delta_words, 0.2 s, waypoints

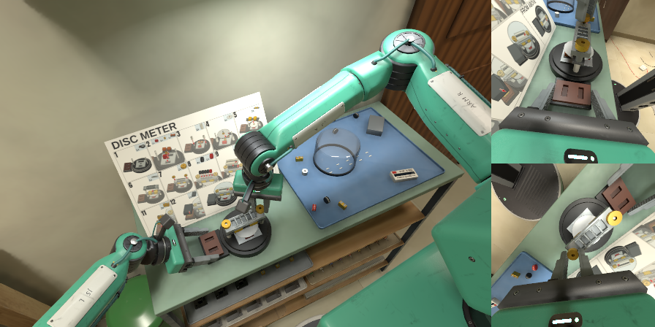R -8 659 405, 1 100 1, -98 1 18, 21. L -150 734 342, 75 57 34, 41 0 -91, 72. Base. Camera 763, -5 76 64, 100 7 0

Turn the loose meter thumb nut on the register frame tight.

R left 1 cw 27 tipleft 1 close 21 L right 0 tipaway 0 close 10 B500500500
